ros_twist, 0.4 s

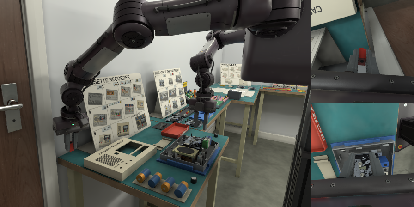R 296 -108 870, 0 6 -100, -100 5 1, 30. L 665 285 838, 20 -7 -98, 35 94 0, 14. Base. Camera 63 758 1183, 46 -86 -24, -88 -48 3

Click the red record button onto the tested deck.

right_twist: {linear: {x: 0.223, y: -0.147, z: -0.016}, angular: {x: 0.22, y: -0.01, z: -0.20}}
right_gripper: {position: 0.030}
left_twist: {linear: {x: -0.142, y: 0.021, z: 0.011}, angular: {x: 0.00, y: 0.00, z: 0.00}}
left_gripper: {position: 0.000}
cmd_vel: {linear: {x: 0.000, y: 0.000}, angular: {z: 0.000}}
